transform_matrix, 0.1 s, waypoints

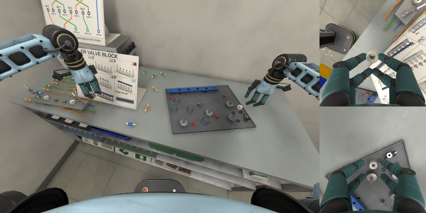R 526 -502 96, 0 0 -100, -94 34 0, 35, tips 19 -26 131, 19 26 131, -19 26 131, -19 -26 131. L 491 296 193, 0 1 -100, 91 42 0, 22, tips 19 18 131, 19 -20 131, -19 -8 128, -19 6 128. Base. Head 0 52. Camera 129 -1 551, 61 0 -79, 0 -100 0
right matrix: -0.342 -0.940 0.000 0.526 -0.940 0.342 -0.001 -0.502 0.001 0.000 -1.000 0.096; gripper: 0.035; thumb: 0.019 -0.026 0.131; index: 0.019 0.026 0.131; middle: -0.019 0.026 0.131; ring: -0.019 -0.026 0.131
left matrix: -0.420 0.908 -0.001 0.491 0.908 0.420 0.005 0.296 0.005 0.002 -1.000 0.193; gripper: 0.022; thumb: 0.019 0.018 0.131; index: 0.019 -0.020 0.131; middle: -0.019 -0.008 0.128; ring: -0.019 0.006 0.128
base: 0.000 0.000 0.000
head: -0.001 0.908

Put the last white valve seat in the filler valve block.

right matrix: -0.342 -0.940 0.000 0.526 -0.940 0.342 -0.001 -0.500 0.001 0.000 -1.000 0.046; index: 0.019 0.025 0.131; middle: -0.019 0.027 0.132; ring: -0.019 -0.027 0.131
left matrix: -0.426 0.905 -0.001 0.491 0.905 0.426 -0.001 0.296 0.000 -0.001 -1.000 0.193; gripper: 0.007; thumb: 0.019 0.010 0.128; index: 0.019 -0.006 0.126; middle: -0.019 -0.005 0.127; ring: -0.019 0.004 0.127
base: 0.000 0.000 0.001
head: 0.001 0.902
